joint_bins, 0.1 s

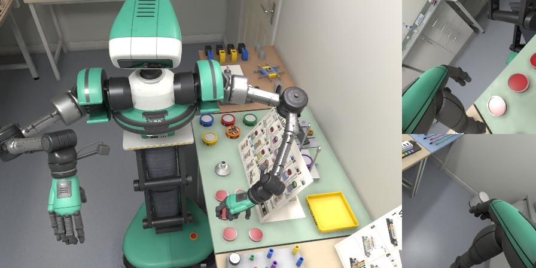R joints 82 57 -52 115 -113 97 -132, 475 -214 408, 0 0 -100, 100 0 0, 96, tips 15 -12 123, 21 106 124, 4 106 125, -13 107 122, -28 104 102. L joints 67 77 -83 108 117 -62 -87, 375 247 140, 12 -4 -99, 23 97 -1, 82, tips 15 2 124, 24 -95 125, 7 -95 126, -10 -40 66, -21 -39 60. Torso joints 376. Base. Camera 947 25 1188, -68 11 -72, 15 99 2

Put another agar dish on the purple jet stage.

128 128 128 128 128 128 128 255 128 128 128 128 128 128 128 128 128 128 128 128 128 128 128 126 122 121 122 128 135 122 219 128 128 128 128 128 128 128 128 128 128 128 128 128 128 128 128 128 128 128
